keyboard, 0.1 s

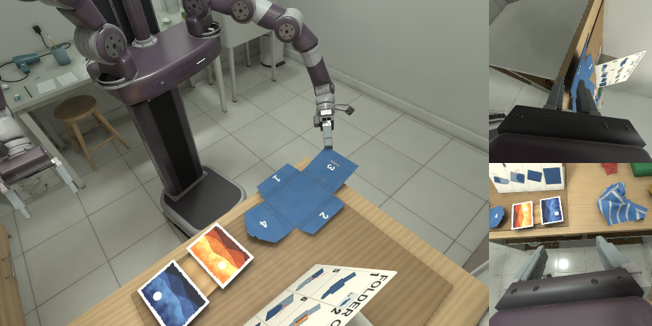R -494 511 375, 43 73 -52, -72 -7 -69, 94. L 250 727 728, -5 45 -89, -23 -87 -43, 26. Base. Camera 1558, -6 74 67, 100 7 0

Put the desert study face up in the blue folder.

R> w1 L> d2 r11 w11 i3 q1
